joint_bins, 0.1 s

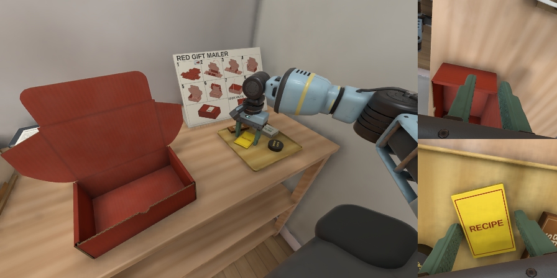R joints 122 57 -92 83 91 -88 -86, 571 -405 867, 0 1 -100, 93 37 0, 68. L joints 150 51 -101 97 -62 88 -40, 519 247 1043, 3 -25 -97, 100 8 1, 30. Torso joints 349. Base. Head -29 39. Camera 209 -41 1261, 68 -37 -63, -48 -88 0

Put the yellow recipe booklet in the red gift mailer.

128 128 128 128 128 128 128 151 128 128 128 128 128 128 128 69 128 128 128 128 128 128
